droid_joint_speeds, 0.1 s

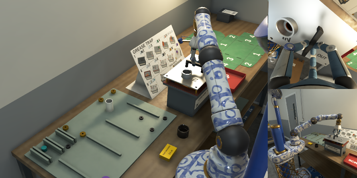R joints 41 55 -31 36 26 97 31, 445 -456 242, -3 7 -100, 1 -100 -7, 7, tips 0 -18 147, 5 7 144, -6 7 143. Torso joints 578. Base. Camera -133 813 1057, 50 -64 -59, -79 -61 -1

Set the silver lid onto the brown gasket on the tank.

[-0.02, -0.03, 0.00, 0.07, -0.01, -0.03, -0.01, 0.97, 0.000, 0.000, 0.000, 0.000, 0.000, 0.000, 0.000, 0.000, 0.000, 0.000, 0.000, 0.000, 0.00]
